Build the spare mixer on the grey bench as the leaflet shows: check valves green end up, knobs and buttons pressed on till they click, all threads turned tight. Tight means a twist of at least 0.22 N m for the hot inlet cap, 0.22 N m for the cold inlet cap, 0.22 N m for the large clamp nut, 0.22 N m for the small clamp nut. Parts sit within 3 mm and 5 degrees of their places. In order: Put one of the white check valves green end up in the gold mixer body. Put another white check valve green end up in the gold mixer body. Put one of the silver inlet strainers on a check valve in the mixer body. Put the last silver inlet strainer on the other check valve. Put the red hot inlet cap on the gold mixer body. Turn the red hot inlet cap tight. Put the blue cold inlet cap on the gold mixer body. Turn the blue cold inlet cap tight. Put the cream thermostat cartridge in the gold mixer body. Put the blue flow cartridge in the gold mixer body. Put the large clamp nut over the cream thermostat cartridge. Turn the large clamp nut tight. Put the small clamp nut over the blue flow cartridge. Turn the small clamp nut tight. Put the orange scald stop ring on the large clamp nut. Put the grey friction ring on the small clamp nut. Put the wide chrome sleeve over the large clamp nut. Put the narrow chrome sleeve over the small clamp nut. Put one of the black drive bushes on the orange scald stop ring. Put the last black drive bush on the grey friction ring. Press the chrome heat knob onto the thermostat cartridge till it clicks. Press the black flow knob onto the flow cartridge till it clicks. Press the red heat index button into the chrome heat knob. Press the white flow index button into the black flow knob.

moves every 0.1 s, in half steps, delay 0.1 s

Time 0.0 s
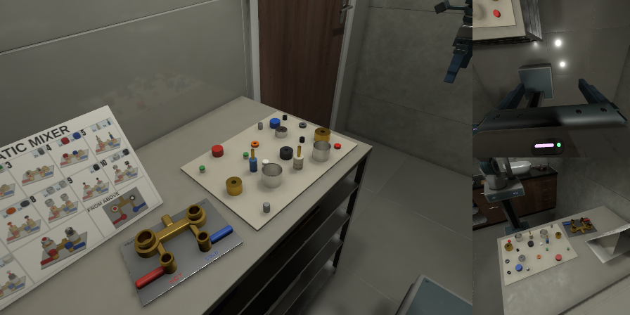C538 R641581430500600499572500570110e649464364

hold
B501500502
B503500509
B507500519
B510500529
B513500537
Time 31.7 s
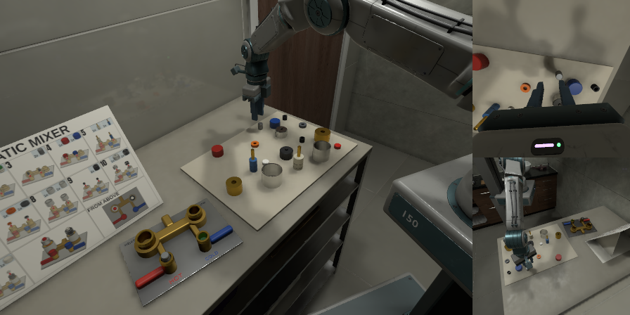C538 R510624466500600499556500583031e544523395

R506524517
R503516505
hold
hold
hold
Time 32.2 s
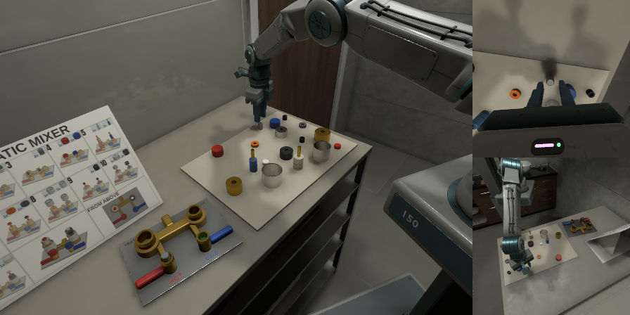C538 R511628470500600500556500583031e545529399

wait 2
R499510498
R498518496
R498526496
R499526498
R500520500
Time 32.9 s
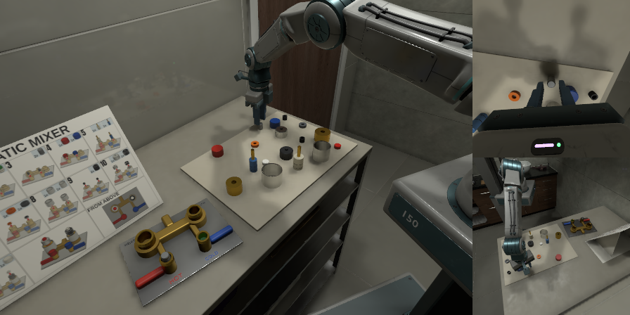C538 R511632469500600500556500583031e545531399

R500512500
hold
hold
R500500500500500500470
hold
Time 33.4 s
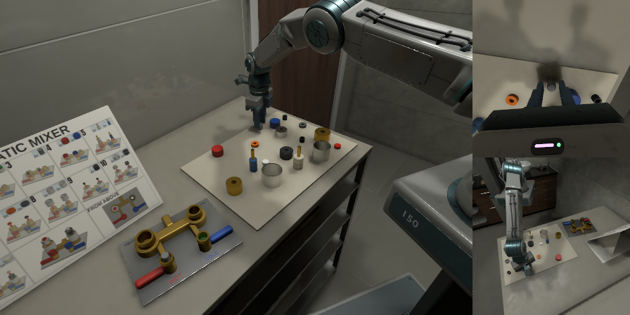C538 R511635469500600500556500583031e545533399

hold
hold
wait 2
R500484496
R497468488
R486456462e484444470
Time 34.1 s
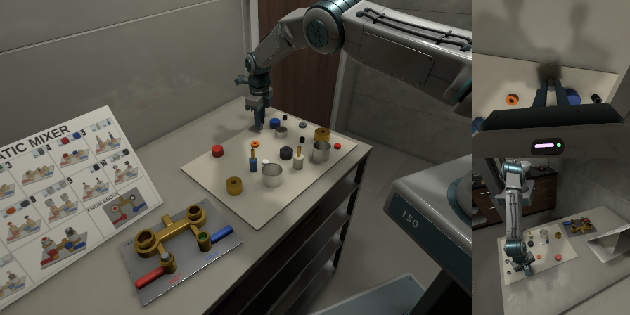C538 R511634469500600500556500583017e545532399

R477458433e476428454
R470464408e470422441
R466474396e470430437
R465484393e471440434
R464488391
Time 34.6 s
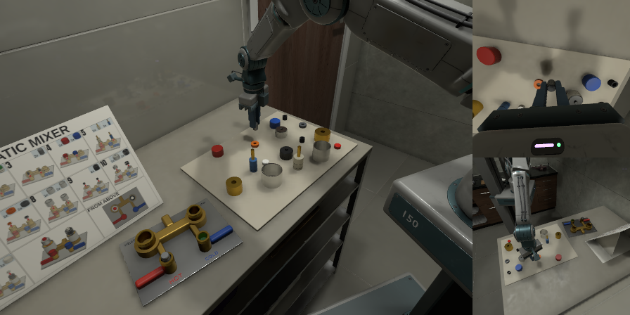C538 R505624451500600501556499583017e539515387

R464490391
R464490391
R464490391
R464490391
R464490391
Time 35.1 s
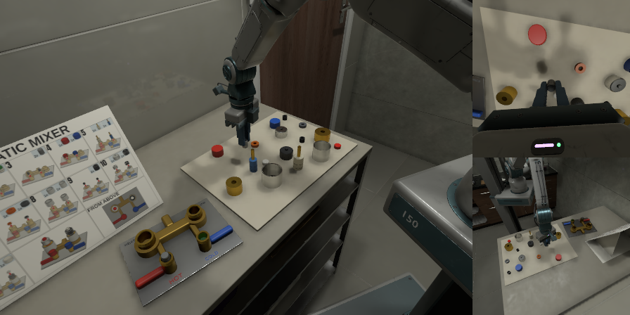C538 R495622423500600501556499583017e533502369

R464490391
R465488393
R465490393
R464490391497500499500
R464490391
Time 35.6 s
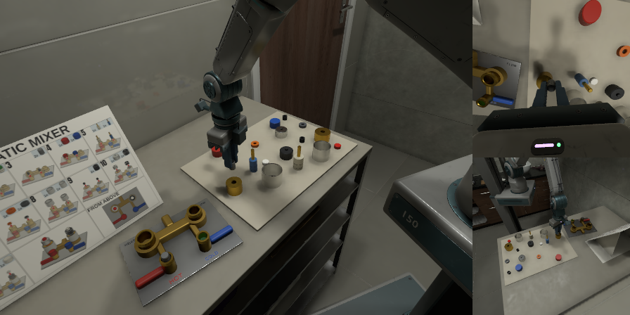C538 R486619395500600501556499583017e529495352

R464490391
R464490391
R465490395
R465492399
R469498406
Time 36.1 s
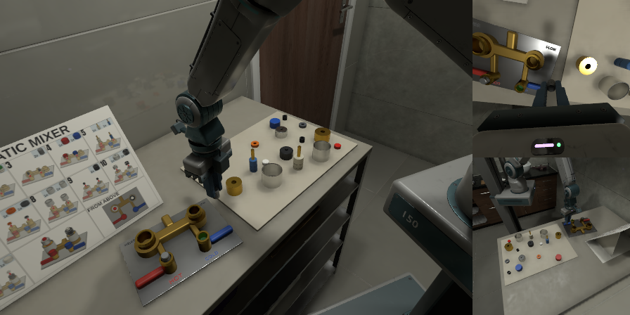C538 R476616366500600500556500583017e527492334

R471506416
R479518437
R487526458
R493524481
R497514495
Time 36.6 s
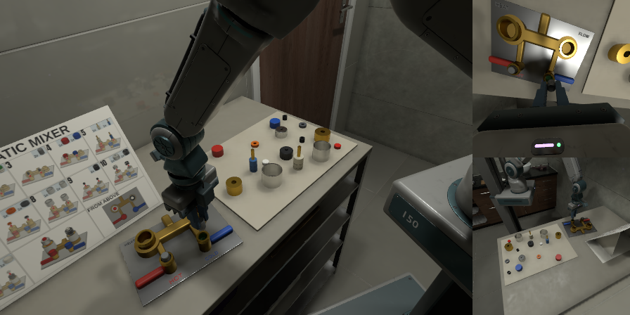C538 R469619347501600500556499583017e524495323

R500506500
hold
hold
hold
hold
R501508502
